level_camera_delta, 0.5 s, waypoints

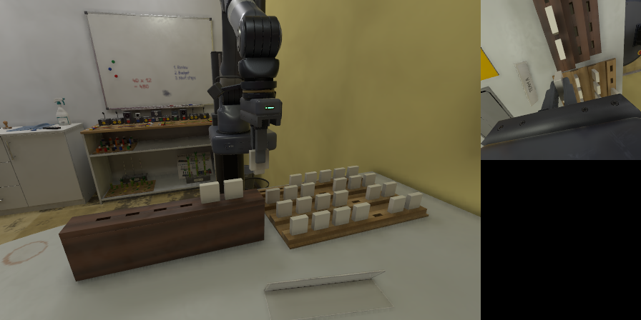R 35 143 440, 0 100 1, -27 -1 96, 12. Base. Camera 359, -1 32 95, 100 3 0

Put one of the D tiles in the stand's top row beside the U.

R350489473500500500488
